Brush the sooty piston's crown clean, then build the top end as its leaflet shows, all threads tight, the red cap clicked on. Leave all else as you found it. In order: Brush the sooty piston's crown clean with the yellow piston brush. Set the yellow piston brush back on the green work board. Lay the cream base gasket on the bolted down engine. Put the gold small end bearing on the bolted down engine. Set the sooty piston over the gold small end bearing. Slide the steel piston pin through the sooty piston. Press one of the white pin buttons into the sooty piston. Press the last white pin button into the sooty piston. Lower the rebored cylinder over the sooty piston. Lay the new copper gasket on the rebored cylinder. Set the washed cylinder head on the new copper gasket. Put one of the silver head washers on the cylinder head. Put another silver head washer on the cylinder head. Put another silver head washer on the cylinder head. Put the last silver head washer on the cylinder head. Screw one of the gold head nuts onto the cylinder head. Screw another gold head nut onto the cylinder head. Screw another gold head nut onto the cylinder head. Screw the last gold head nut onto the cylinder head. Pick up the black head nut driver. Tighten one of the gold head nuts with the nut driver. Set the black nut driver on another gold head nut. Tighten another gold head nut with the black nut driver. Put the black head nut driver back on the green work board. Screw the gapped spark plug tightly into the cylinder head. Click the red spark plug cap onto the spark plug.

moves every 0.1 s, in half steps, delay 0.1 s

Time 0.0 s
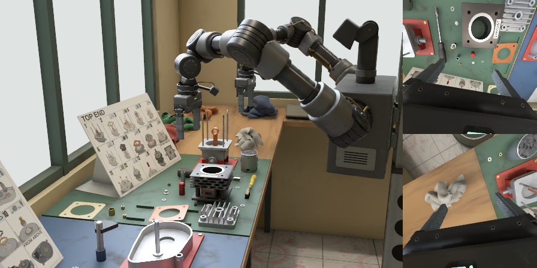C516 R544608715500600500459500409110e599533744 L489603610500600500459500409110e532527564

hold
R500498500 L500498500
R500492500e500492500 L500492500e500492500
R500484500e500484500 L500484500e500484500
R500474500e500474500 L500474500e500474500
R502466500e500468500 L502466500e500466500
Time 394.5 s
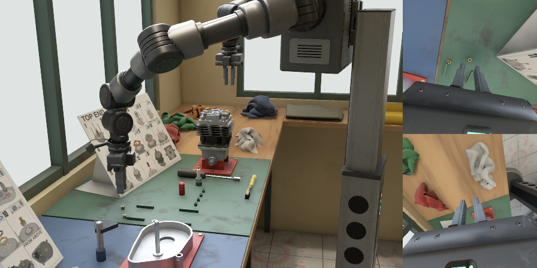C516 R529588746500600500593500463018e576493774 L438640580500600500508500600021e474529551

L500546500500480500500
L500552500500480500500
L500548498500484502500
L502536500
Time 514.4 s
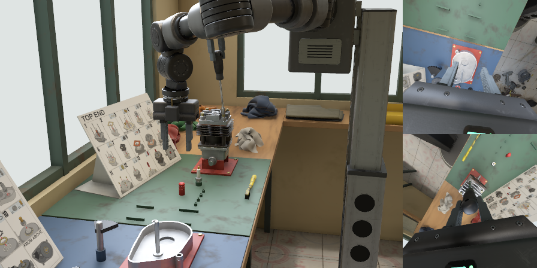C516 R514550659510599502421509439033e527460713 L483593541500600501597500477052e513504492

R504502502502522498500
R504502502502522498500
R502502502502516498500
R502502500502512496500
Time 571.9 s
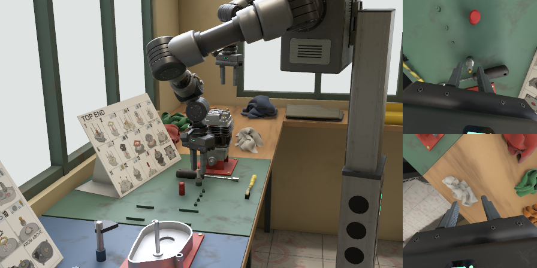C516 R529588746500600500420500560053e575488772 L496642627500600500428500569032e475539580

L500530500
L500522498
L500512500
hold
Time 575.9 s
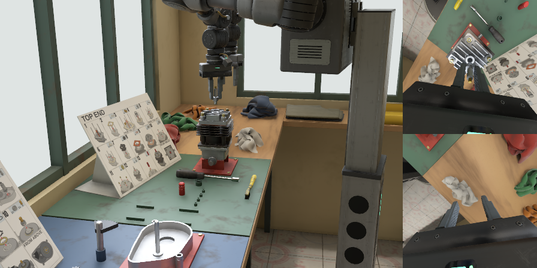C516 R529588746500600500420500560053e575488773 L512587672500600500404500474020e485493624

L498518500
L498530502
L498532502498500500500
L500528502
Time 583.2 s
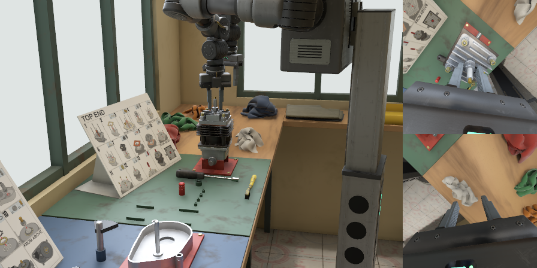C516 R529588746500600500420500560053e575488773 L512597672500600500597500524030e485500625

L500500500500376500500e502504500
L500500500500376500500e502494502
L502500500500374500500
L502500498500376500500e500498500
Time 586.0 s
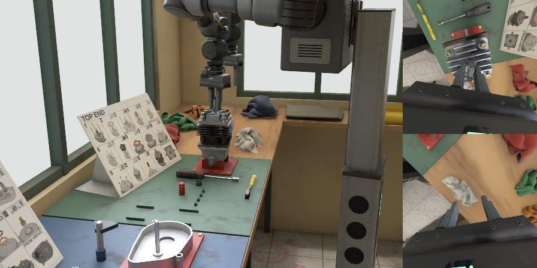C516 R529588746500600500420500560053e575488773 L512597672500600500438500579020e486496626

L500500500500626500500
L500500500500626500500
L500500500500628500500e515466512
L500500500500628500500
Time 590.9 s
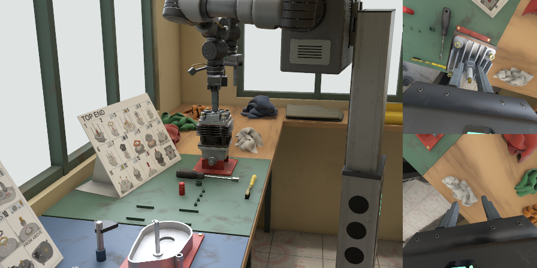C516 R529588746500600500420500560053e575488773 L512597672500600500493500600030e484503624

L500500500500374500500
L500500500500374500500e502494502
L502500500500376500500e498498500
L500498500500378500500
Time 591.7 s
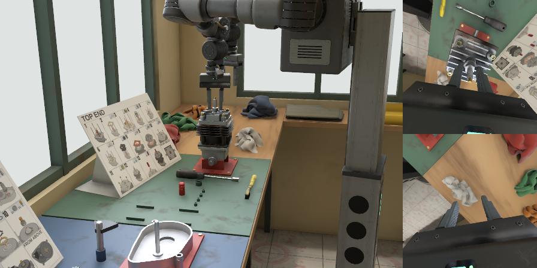C516 R529588746500600500420500560053e575488773 L512597672500600500400500502030e484502625

L500500500
L500500500500500500487
L500500500
hold
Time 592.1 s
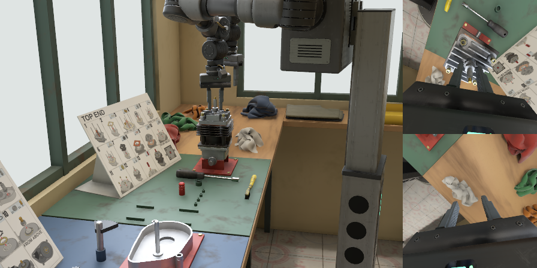C516 R529588746500600500420500560053e575488773 L512597672500600500400500493022e484502625

hold
L500500500500524500500
L500500500500568500496
L500500500500604500500
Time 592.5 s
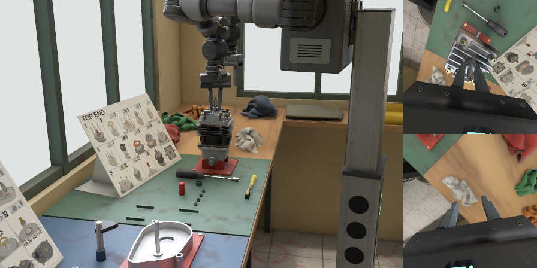C516 R529588746500600500420500560053e575488773 L512597672500600500400500497020e484502625

L500500500500622500500
L500500500500622500500e507470507
L500500500500626500500
L500500500500624500500
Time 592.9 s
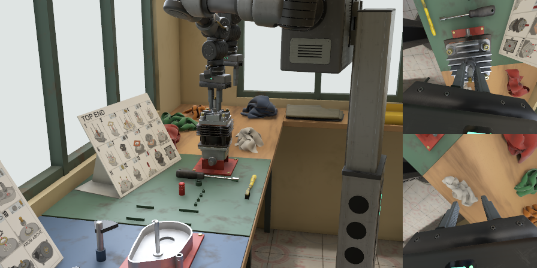C516 R529588746500600500420500560053e575488773 L512597672500600500423500564020e485498626

L500500500500624500500e511470509
L500500500500624500500
L500500500500624500500
L498500500500624502500
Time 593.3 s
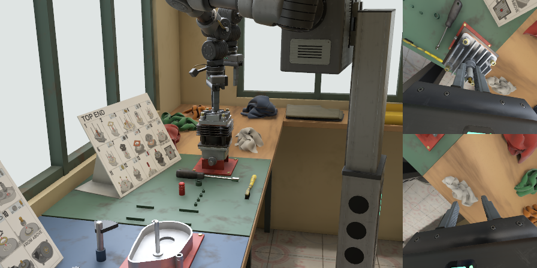C516 R529588746500600500420500560053e575488773 L512597672500600500502500600020e488491628

L498500500500624500500
L498500502500624500500e509486507
L500500502500624500500
L500500502500624502500e502498502
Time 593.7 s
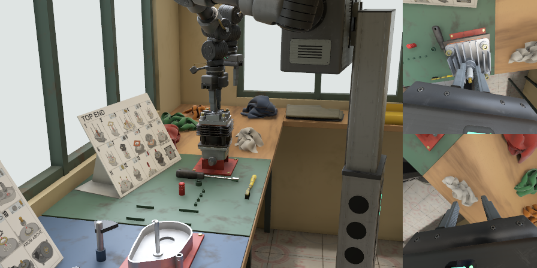C516 R529588746500600500420500560053e575489773 L512597672500600500574500568020e490488630

L500500502500626500500
L500500502500624500500e496506498
L500500502502622500500
L500500502502624500500e498500498
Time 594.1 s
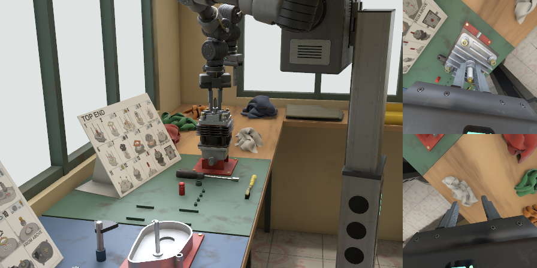C516 R529588746500600500420500560053e575488773 L512598672500600499600500503020e490488630

L500500502500624500500e500500500
L500500502500624500500
L500500502500624500500e496504498
L502500502500626500500
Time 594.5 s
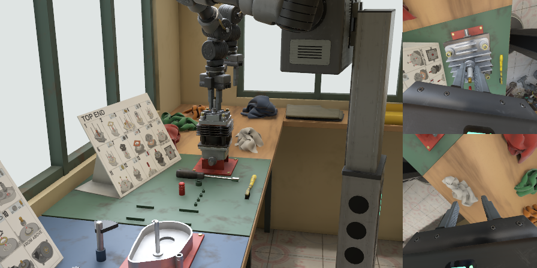C516 R529588746500600500420500560053e575488773 L512598672500600500565500424020e491488630

L502500502500624500500e495506495
L502500500500624500500
L502500500500624500500
L502500500500600500500
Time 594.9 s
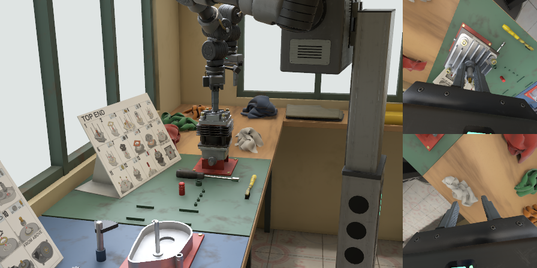C516 R529588746500600500420500560053e575489773 L512598672500600500489500401020e491487631

L502500500500558500500
hold
hold
hold
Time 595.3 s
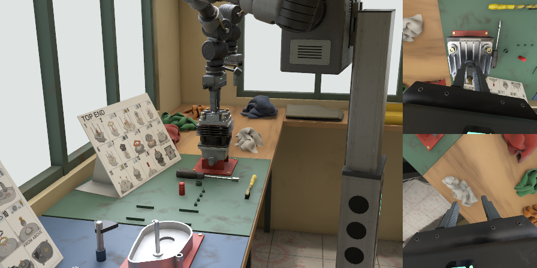C516 R529588746500600500420500560053e575489773 L512598672500600500455500411020e492486631

L502500500500498500510
hold
hold
L500500500500500500500
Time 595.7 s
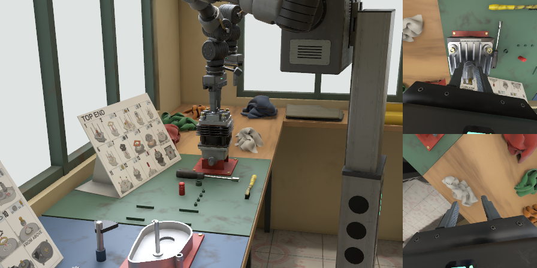C516 R529588746500600500420500560053e575489773 L512598672500600500456500410030e492486631

L498500500500494500500
L498500498500456500500
L498500498500412500500
L500500500500382500500
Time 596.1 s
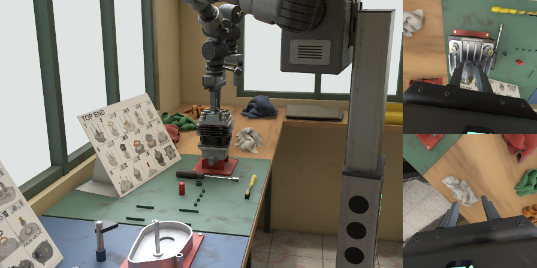C516 R529588746500600500420500560053e575489773 L512598672500600500471500404030e492486631

L500500500500378500500
L500500500500378500500
L500500500500376500500
L500500500500376500500
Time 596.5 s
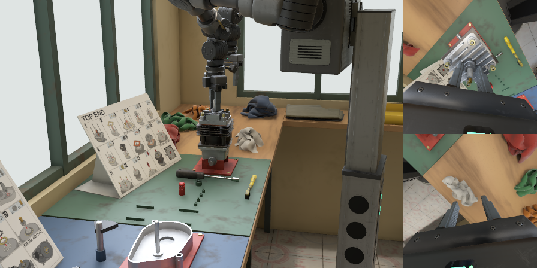C516 R529588746500600500420500560053e575489773 L512598672500600500556500417030e488493628

L502500500502376500500
L502500498500378500500
L500500498500376500500e491522491
L500500500500376500500
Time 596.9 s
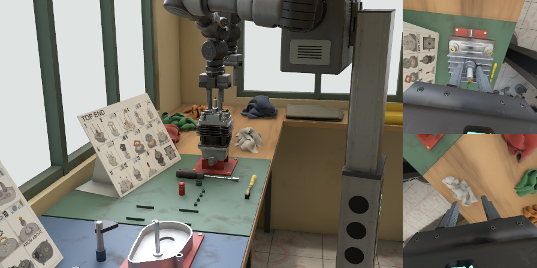C516 R529588746500600500420500560053e575489773 L512598672500600500596500473030e486497626

L500500502500374502500
L500500500500376500500
L500500500500376500500
L500500498500376500500e498504498
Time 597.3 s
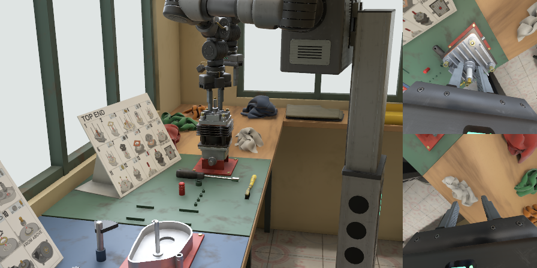C516 R529588746500600500420500560053e575489773 L512598672500600500580500559030e484504624

L500500498500376500500
L500498500500376500500e500496500
L502500500500376500500e502494502
L500500500500376500500
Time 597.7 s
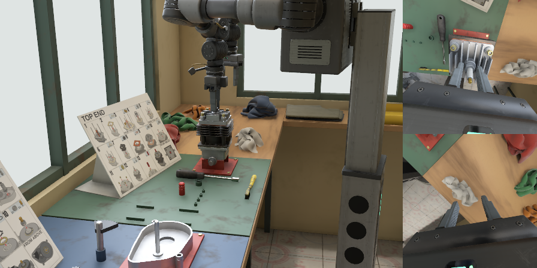C516 R529588746500600500420500560053e575489773 L512598672500600500523500597030e484504624

L500500500500376500500e500498500
L500500498500376500500e500500500
L500498500500376500500
L502500500500376500500e500496502
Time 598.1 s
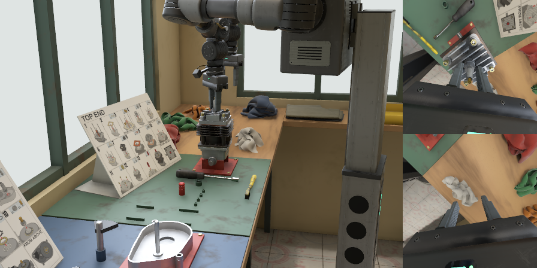C516 R529588746500600500420500560053e575489773 L512597672500600500445500584030e484503624

Re500502500 L500502500500376500500e502500502
Re502500500 L500500500500376500500e502498502
L500498500500384500500e498494500
L500500498500420500500
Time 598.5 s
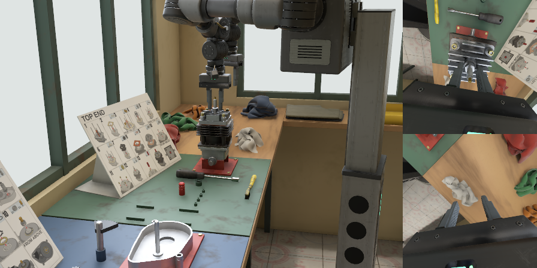C516 R529588746500600500420500560053e575488773 L512598672500600500400500510030e484503624

hold
hold
L500500500500500500487
hold
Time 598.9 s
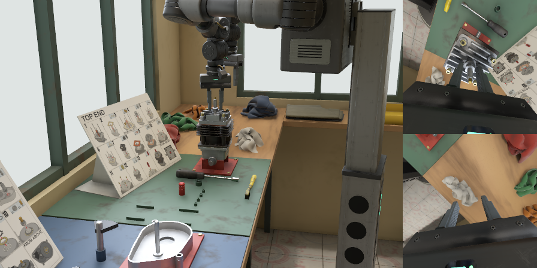C516 R529588746500600500420500560053e575488773 L512598672500600500400500493030e484503625

hold
hold
L500500500500508500500
L500500500500546500500
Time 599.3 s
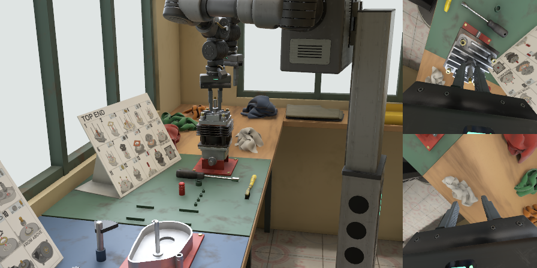C516 R529588746500600500420500560053e575488773 L512598672500600500400500494020e484503625

L500500500500588500496e504476504
L500500500500616500500
L500500500500622500500
L500500500500622500500
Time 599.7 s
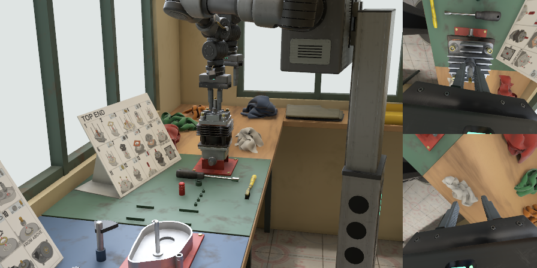C516 R529588746500600500420500560053e575488773 L512598672500600500417500555020e485499626

L500500500500624500500e513468512
L500500500500624500500
L500500500500624500500
L500500500500624500500
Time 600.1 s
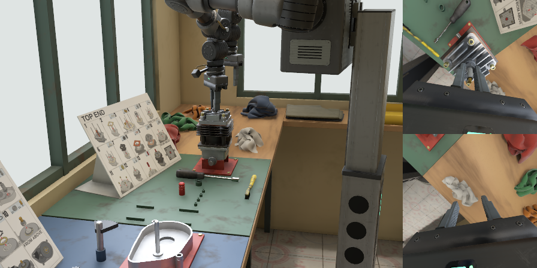C516 R529588746500600500420500560053e575488773 L512598672500600500472500596020e487494627

L500500500500624500500e516470514
L500500500500624500500
L500500500500626502500e511482509
L500500502500624502500
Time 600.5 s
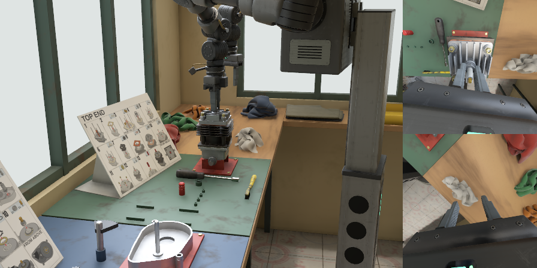C516 R529588746500600500420500560053e575488773 L512598672500600500559500581020e490489630

L500500502500624500500e504498504
L500500502500624500500e498504500
L500500502500624500500
L500500502500626500500e498502498
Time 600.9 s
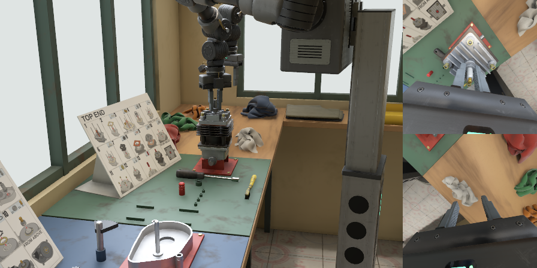C516 R529588746500600500420500560053e575488773 L512598672500600500597500524020e490488630

L500500502500624500500
L500500502500624500500e496506498
L500500502500626500500
L500500502500626500500e495506495
